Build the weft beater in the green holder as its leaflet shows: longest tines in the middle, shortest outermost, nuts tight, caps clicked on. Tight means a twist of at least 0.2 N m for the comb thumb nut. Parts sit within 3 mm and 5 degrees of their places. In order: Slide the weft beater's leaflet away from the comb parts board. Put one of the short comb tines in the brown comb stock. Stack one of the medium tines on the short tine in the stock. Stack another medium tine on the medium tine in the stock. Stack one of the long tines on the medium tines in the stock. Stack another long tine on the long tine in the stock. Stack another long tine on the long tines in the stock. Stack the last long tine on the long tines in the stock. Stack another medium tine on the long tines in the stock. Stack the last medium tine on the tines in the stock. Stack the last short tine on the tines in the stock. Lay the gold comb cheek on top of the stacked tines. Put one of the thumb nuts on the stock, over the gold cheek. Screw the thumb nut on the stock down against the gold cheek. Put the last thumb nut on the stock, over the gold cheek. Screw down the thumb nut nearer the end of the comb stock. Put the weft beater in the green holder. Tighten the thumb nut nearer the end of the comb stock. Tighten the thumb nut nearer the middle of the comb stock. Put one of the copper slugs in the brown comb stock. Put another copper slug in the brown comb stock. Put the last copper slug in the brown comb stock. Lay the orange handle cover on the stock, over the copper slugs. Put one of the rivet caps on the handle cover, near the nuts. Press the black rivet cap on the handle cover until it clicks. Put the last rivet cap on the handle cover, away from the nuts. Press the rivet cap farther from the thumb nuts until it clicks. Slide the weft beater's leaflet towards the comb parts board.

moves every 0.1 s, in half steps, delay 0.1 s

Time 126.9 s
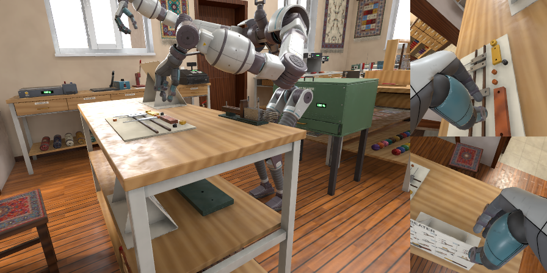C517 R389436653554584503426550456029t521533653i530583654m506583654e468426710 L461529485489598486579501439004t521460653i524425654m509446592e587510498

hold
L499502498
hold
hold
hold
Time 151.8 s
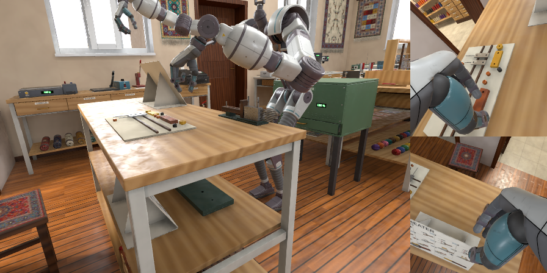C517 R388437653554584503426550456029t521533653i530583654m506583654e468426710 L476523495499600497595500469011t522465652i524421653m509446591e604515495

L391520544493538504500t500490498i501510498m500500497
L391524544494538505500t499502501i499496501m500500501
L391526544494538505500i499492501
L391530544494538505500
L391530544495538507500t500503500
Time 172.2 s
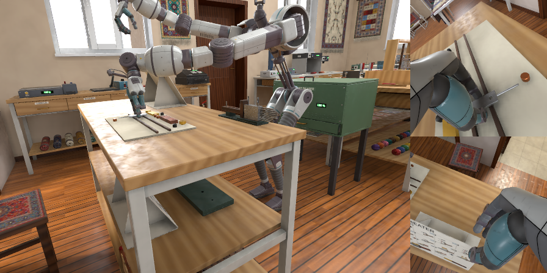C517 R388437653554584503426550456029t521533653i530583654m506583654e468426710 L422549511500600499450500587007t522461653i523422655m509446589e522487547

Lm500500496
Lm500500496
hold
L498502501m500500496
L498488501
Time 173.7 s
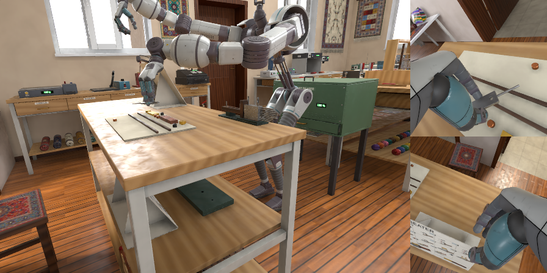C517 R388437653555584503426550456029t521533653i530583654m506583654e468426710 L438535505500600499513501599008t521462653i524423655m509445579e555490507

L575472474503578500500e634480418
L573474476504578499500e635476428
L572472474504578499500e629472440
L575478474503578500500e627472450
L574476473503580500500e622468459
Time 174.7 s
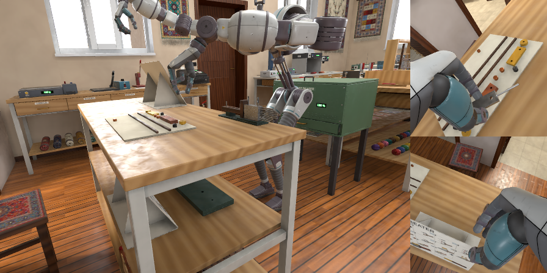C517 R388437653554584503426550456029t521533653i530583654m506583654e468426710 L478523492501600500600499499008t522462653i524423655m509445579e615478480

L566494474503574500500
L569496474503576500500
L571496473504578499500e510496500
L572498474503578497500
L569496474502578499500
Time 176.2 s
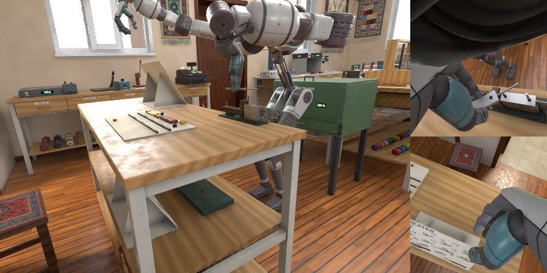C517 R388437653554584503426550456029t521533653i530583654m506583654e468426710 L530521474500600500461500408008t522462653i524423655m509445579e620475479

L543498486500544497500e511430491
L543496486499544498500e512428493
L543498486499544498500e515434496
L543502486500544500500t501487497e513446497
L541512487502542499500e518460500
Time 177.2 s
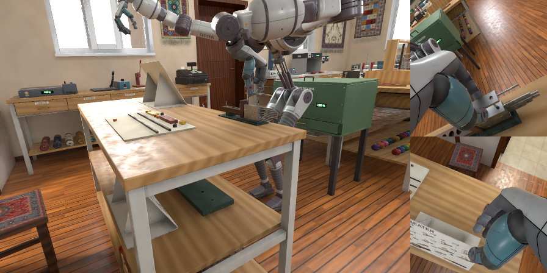C517 R388437653554584503426550456029t521533653i530583654m506583654e468426710 L546526469501600500416501445008t522462653i524423655m509445579e626454477

hold
L498500507498502501500
L495500509497504500500
L496500508
hold
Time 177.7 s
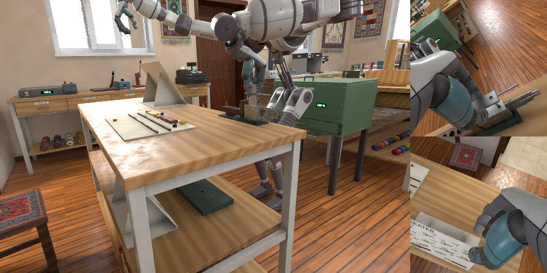C517 R388437653554584503426550456029t521533653i530583654m506583654e468426710 L545526470501600498416500446008t522462653i524423655m509445579e626454477

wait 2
L500500500
L499504498
L499508498501502502500
L499510498
L500510500
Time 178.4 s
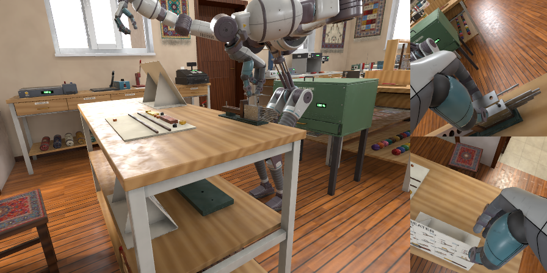C517 R388437653554584503426550456029t521533653i530583654m506583654e468426710 L545527470501600498415500447008t522462653i524423655m509445579e625454477

L500510500
L500510500
L500510500
L500510500
L500510500
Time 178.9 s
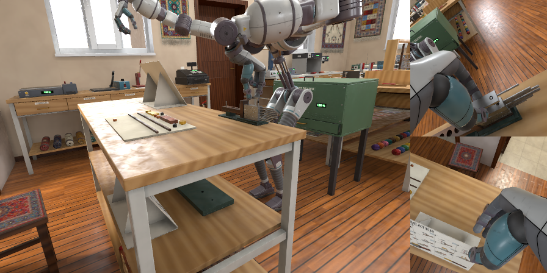C517 R388437653554584503426550456029t521533653i530583654m506583654e468426710 L545530470501600499415500447008t522462653i524423655m509445579e625455477

L500510500
L500510500
L500510500
L500510500
L500510500
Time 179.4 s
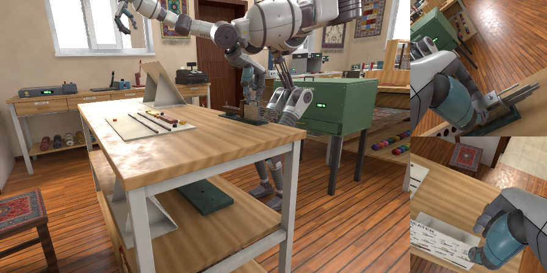C517 R388437653554584503426550456029t521533653i530583654m506583654e468426710 L545532470501600499415500447008t522462653i524423655m509445579e625456477

L500510500
L500508500
L500506500
hold
hold
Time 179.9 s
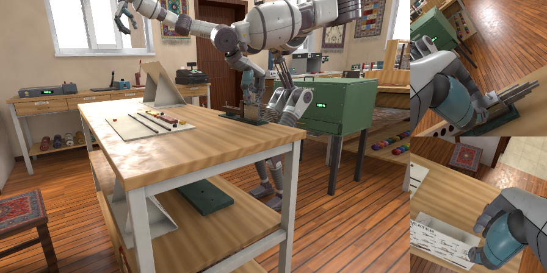C517 R388437653554584503426550456029t521533653i530583654m506583654e468426710 L545535470501600499415500447008t522462653i524423655m509445579e624457477

L500498500
L500500500
L500506500
L501512502
L501510502
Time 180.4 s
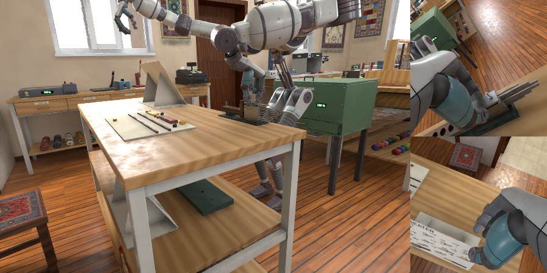C517 R388437653554584503426550456029t521533653i530583654m506583654e468426710 L545535470500600499415500447008t522462653i524423655m509445579e624457477

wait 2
L500502500t500493498i501506498
Lt500499500i500501500
Lt500501500i500499500
hold
Lt500501500
Lt500501500i500499500
Lt500504500i499496500
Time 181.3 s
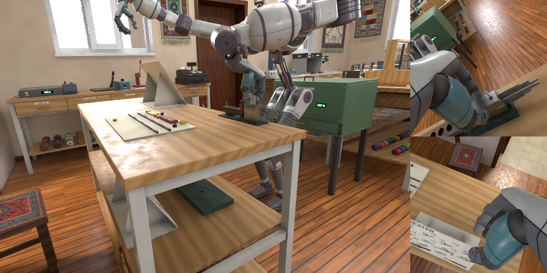C517 R388437653554584503426550456029t521533653i530583654m506583654e468426710 L545537470501600499415500447011t522464653i523421655m509445579e624457477

Lt500505500i499495500
Lt500503500m500501503
Lm500500507
Lm500500507
Lm499500508
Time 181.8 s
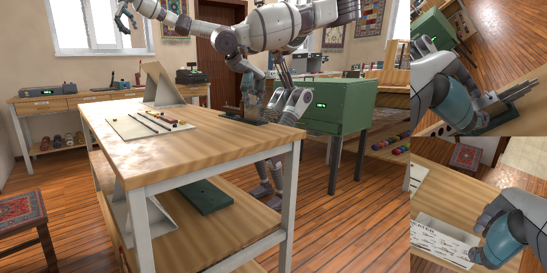C517 R388437653554584503426550456029t521533653i530583654m506583654e468426710 L545537470501600499415500447017t521468653i523416655m509445582e624458477

Lm499500503
Lm500500503
Lm500500503
L500490500e500488500
L500472500m500500502
L500448500m500500502
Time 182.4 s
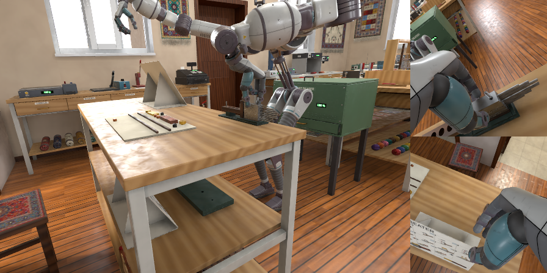C517 R388437653554584503426550456029t521533653i530583654m506583654e468426710 L545536470501600499415500447017t521468653i523416655m509446591e624457477

L500434500
L499436498
L500450500e500474500
L500472500
hold
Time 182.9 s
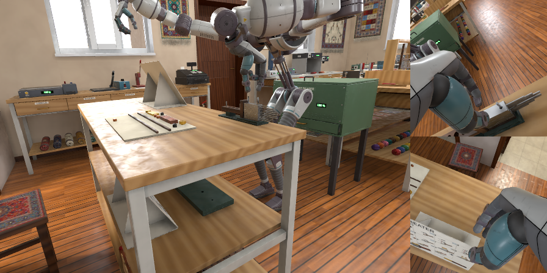C517 R388437653554584503426550456029t521533653i530583654m506583654e468426710 L545522470500600499415500447017t521468653i523416655m509446593e626452477

L500500500
hold
hold
Lt500501501i500498501
Lt500511502i499487502
Lt500526502i499475501
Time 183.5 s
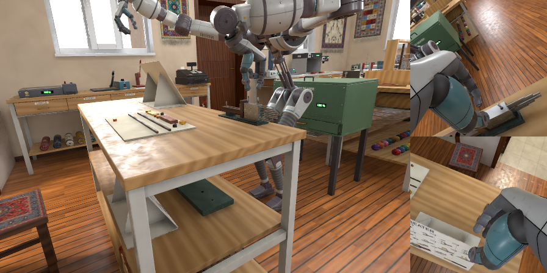C517 R388437653554584503426550456029t521533653i530583654m506583654e468426710 L545520470500600499415500447019t521470654i523414656m509446593e626451477

Lt500534500i499464498
Lt500532497i500472497
Lt500520496i500482496
hold
Lt500504499i500497499
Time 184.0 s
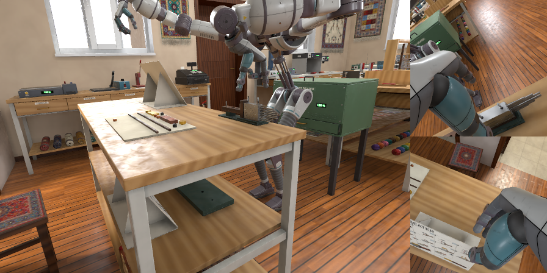C517 R388437653554584503426550456029t521533653i530583654m506583654e468426710 L545520470501600499415500447082t521511653i521372653m509446593e626451477

hold
L498500501500498500500t500493501i500509502
L487500506500490500500t500489502i500512502
L473502512500478500500t500488501i500513501
L454502523500462500500t500489500i500510500
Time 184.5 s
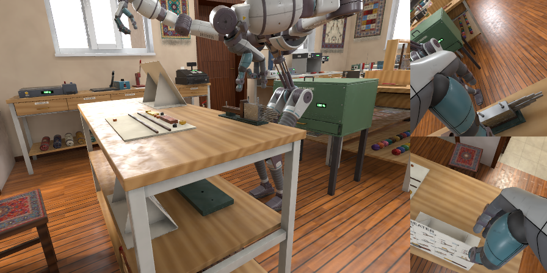C517 R388437653554584503426550456029t521533653i530583654m506583654e468426710 L543520471500600499418500443071t521505653i521381655m509446593e625451477

L436502532500446500500t500490500i500510500e460496502
L421502539500434500500t500490500i500510499
L415502542500428500500t500491498i500510493
L414504543501426502500t500490493i501510488
L412502541501426502500t502490486i503509484e481500502
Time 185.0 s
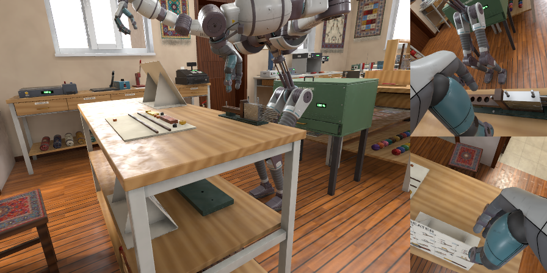C517 R388437653554584503426550456029t521533653i530583654m506583654e468426710 L525521480503600499458500409045t522488652i522400650m509446593e615451478

L412502541500426503500t503490482i503509488
L412502544500426503500t502493487i502503493
L412502544501426504500t500496494i500503498
L412506544501426504500t500496499i500502500e500496500
L414512543501424504500
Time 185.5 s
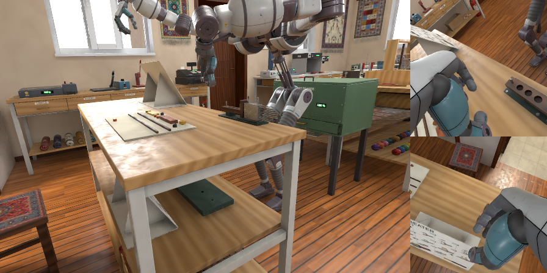C517 R388437653554584503426550456029t521533653i530583654m506583654e468426710 L505522490503600500515499401027t524475634i525409635m509446593e610452478

L412512544498424504500t500498500
L414516543498426504500t500498499i501504499m500500499
L415518544499426506500t500500499i500500499m500500499e481486502
L418522542499430506500i500499500m499500500e475474505
L421522542498434504500m500500501e461460509
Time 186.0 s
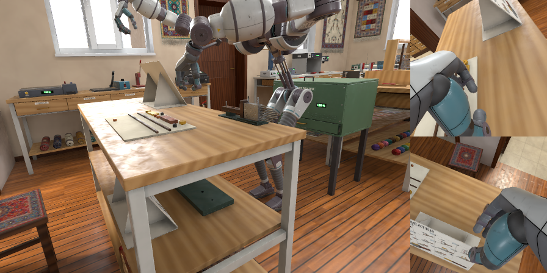C517 R388437653554584503426550456029t521533653i530583654m506583654e468426710 L480526502503600501577498437023t524472633i525412634m509446592e607450479

L430524537497440503500e453456513
L436522532497444503500e450458515
L442522530498448504500e443460519
L442524530498452504500e438472520
Re500502500 L442524530497452503500e440500518
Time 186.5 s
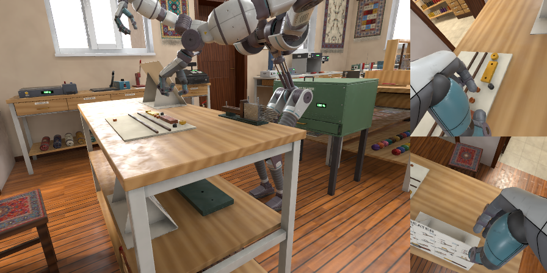C517 R388437653554584503426550456029t521533653i530583654m506583654e468426710 L463532510502600501598499483024t524473633i525411635m509446593e594441482

L442528530497450500500e442530517
L433528532497446503500e434546521
L426532536497440503500
L430530535497440503500
L440526531496448501500
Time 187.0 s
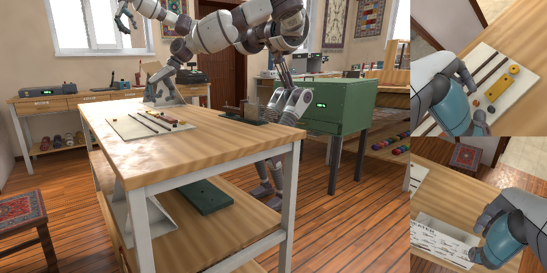C517 R388437653554584503426550456029t521533653i530583654m506583654e468426710 L446539519501600502595498530024t524473633i525411635m509446593e576446488

L455518521496464501500
L470510514496476501500
L487506506
L496502501498494501500
hold
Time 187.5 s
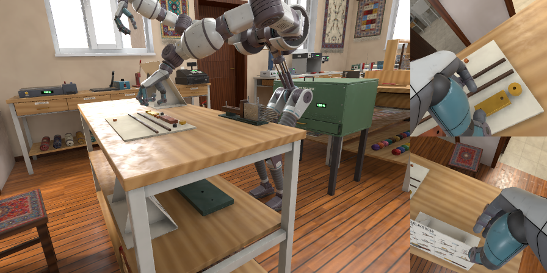C517 R388437653554584503426550456029t521533653i530583654m506583654e468426710 L437543523501600501585499553024t524473633i525411635m509446593e562450496

hold
L495516507e488500507
L492532512
L492538512497502500500
L494534508
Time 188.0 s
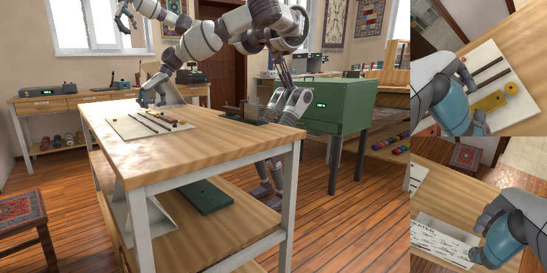C517 R388437653554584503426550456029t521533653i530583654m506583654e468426710 L436547524501600500584499554024t524473633i525411635m509446593e560451497

L495528504
L501524502
L502518499
L500516500
L500512500
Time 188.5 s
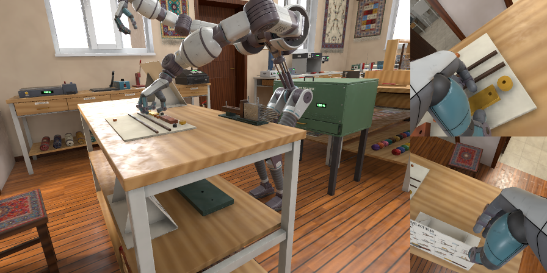C517 R388437653554584503426550456029t521533653i530583654m506583654e468426710 L436553525500600499585500553024t524473633i525411635m509446593e558456498

hold
hold
Lt500497500i500503500
Lt500496500i501505500
Lt500496500
Lt500497500i501505500
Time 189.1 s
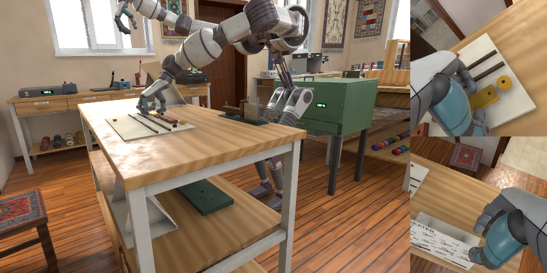C517 R388437653554584503426550456029t521533653i530583654m506583654e468426710 L436554525500600499585501553021t524470633i525413635m509446593e558456498

Li500504500
Lt500498500i500504500
Lt500502500i500500501
Lt500495498i501506498m500500498
Lt501487495i502513494m500501496
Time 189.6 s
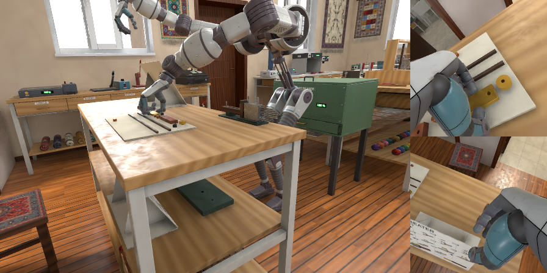C517 R388437653554584503426550456029t521533653i530583654m506583654e468426710 L436554525500600499585501553015t524468633i526418635m509446593e558456498

Lt501481493i503518491
Li503517492m500500496
Lt502480492i504519491m500500496
Lm500500496
Lm500500496
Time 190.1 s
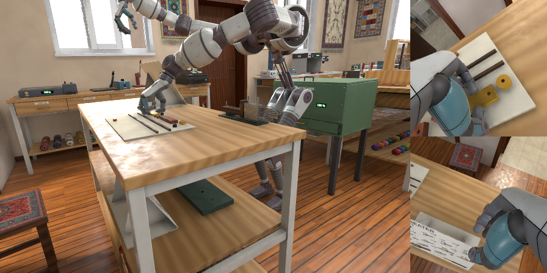C517 R388437653554584503426550456029t521533653i530583654m506583654e468426710 L436554525500600499585500553013t524466633i527419635m509446587e558456498

hold
L500492500t502481492i502520490m500500496
L500476500e502482499
L506458495m500500497e514470491
L523446487m500499498e529468481
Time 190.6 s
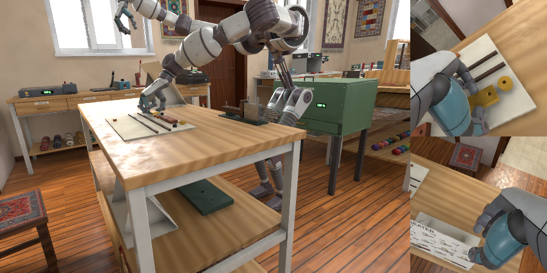C517 R388437653554584503426550456029t521533653i530583654m506583654e468426710 L436552525500600499585500553013t524466633i526419635m509446581e558455498

L551444474e551468468
L577448462m500498499e580468455
L596452449502498499500e600472448
L608450442e617474447
L615452441e624474452
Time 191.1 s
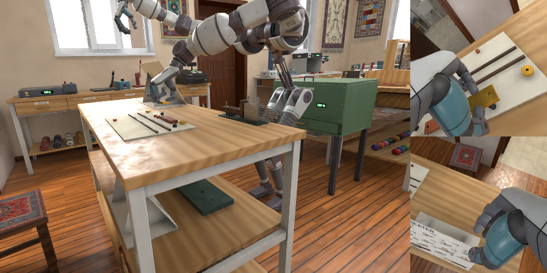C517 R388437653554584503426550456029t521533653i530583654m506583654e468426710 L453539516500600499584500554014t524466633i526419635m509444579e574447489

L618454439
L622464438500498497500
L621468436e639496471
L622474438e640502481
L624480436e645510487
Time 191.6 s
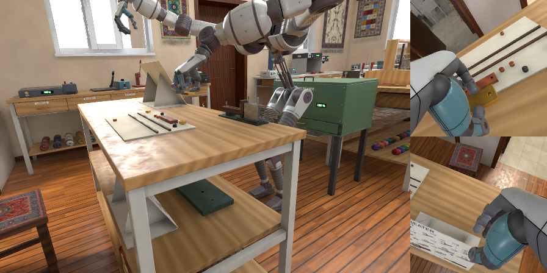C517 R388437653554584503426550456029t521533653i530583654m506583654e468426710 L484529500500600499584500554014t524466633i526419635m509444579e608444479

L625482435
L625490435499498498500
L624492437
L624494437
L622496438
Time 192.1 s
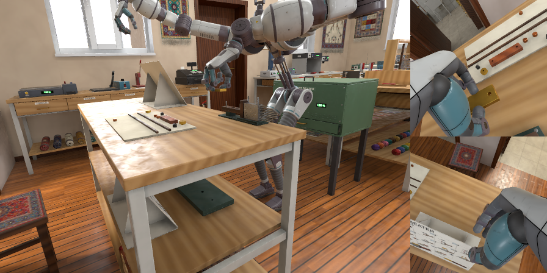C517 R388437653554584503426550456029t521533653i530583654m506583654e468426710 L516526484500600498583501555014t524466633i526419635m509444579e646450479

L617496440
L602498447500498497500
L584504457e583532538
L558510470
L530518483
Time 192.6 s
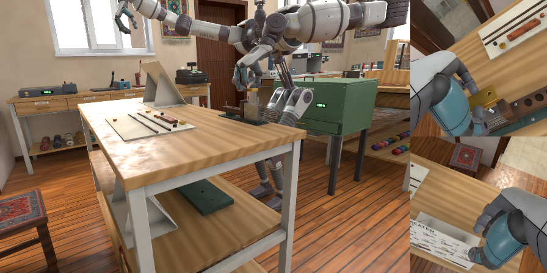C517 R388437653554584503426550456029t521533653i530583654m506583654e468426710 L542526471501600499583500556014t524466633i526419635m509444579e677460488

L512520493
hold
hold
hold
hold
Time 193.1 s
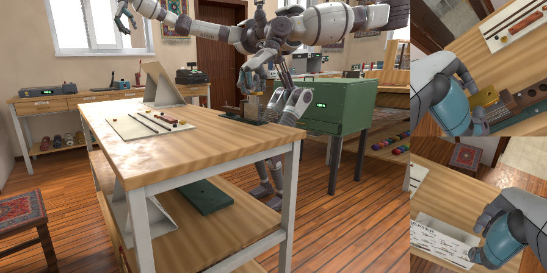C517 R388437653554584503426550456029t521533653i530583654m506583654e468426710 L545529469502600499583499556014t524466633i526419635m509444579e681462490

hold
L502500499501502502500
hold
L503502497503504503500
hold
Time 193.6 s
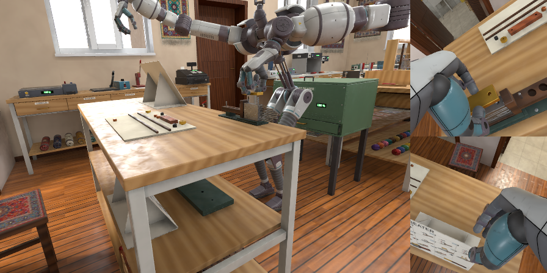C517 R388437653554584503426550456029t521533653i530583654m506583654e468426710 L545529469501600499584500555014t524466633i526419635m509444579e681462491

L503502497504502502500
L502502499501502502500
L502504499501502502500
L500508500
L500510500
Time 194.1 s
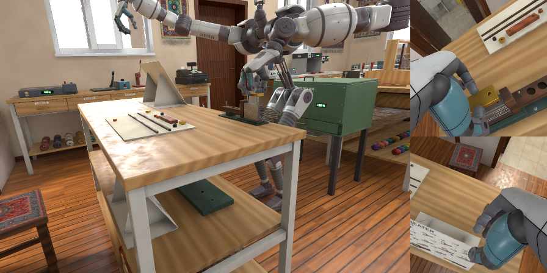C517 R388437653554584503426550456029t521533653i530583654m506583654e468426710 L546530469499600501585500553014t524466633i526419635m509444579e683462491

L500510500
L500508500
L500510500
L500510500
L500510500
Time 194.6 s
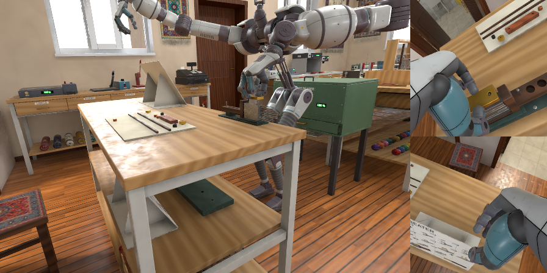C517 R388437653554584503426550456029t521533653i530583654m506583654e468426710 L546533469499600501585500553014t524466633i526419635m509444579e682462491

L500510500
L501512502
L501510502
L500510500
L500510500
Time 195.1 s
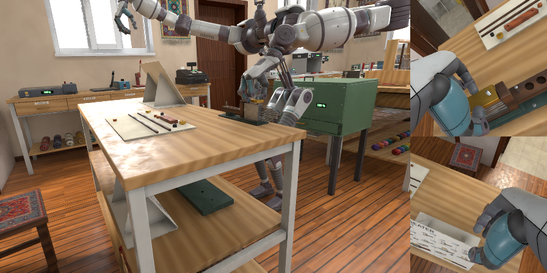C517 R388437653554584503426550456029t521533653i530583654m506583654e468426710 L546536469499600501585500553014t524466633i526419635m509444579e682462491

L500498500
hold
hold
hold
hold
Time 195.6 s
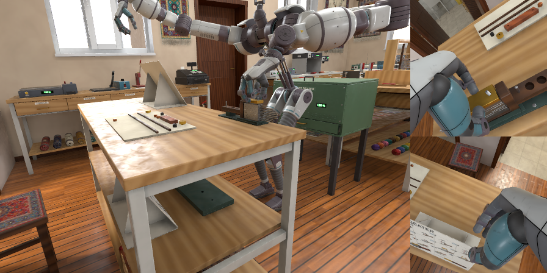C517 R388437653554584503426550456029t521533653i530583654m506583654e468426710 L545537468499600501585500553014t524466633i526419635m509444579e682462491

hold
hold
L500500500
L502502499
L503504500502502499500
L501506502
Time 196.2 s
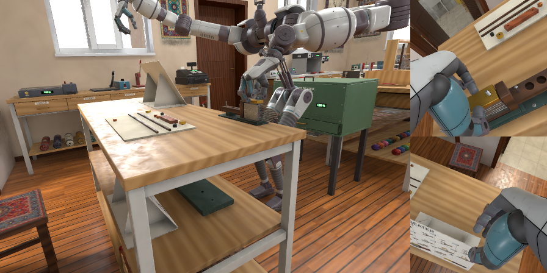C517 R388437653554584503426550456029t521533653i530583654m506583654e468426710 L546537469499600501585500553014t524466633i526419635m509444579e682461491

hold
L500502500
hold
hold
L500500500t502483493i503517492
Lt501493497i501507497
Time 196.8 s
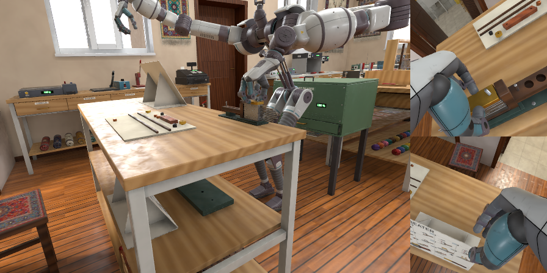C517 R388437653554584503426550456029t521533653i530583654m506583654e468426710 L546538469500600502585499552014t524466633i526419635m509444579e681461491

Lt500501500i500501500
Li500499500
Lt500501500
Lt500501500i500499500
Lt500503500i500498500
Lt500507500i499493499m500501503
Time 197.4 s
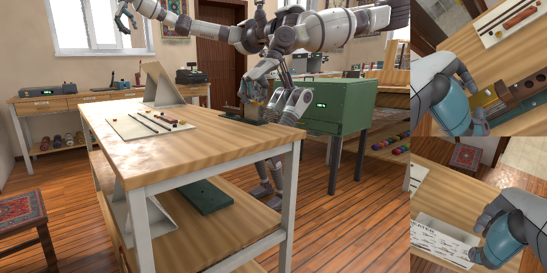C517 R388437653554584503426550456029t521533653i530583654m506583654e468426710 L546538469500600502585499552016t525467633i526417636m509444579e681461491

Lm500502508
Lt500502500i500496500m500502509
Lm500501508
Li500501500m500500506
hold
